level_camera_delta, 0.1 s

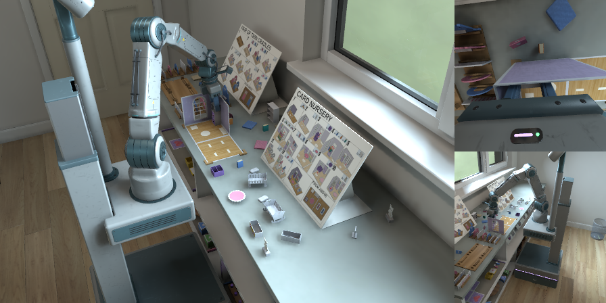R -97 903 1636, 11 99 5, 37 1 -93, 34. Base. Camera 1710, -3 57 82, 100 5 0

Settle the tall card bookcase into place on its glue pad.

R500502499500500500496 B500500500
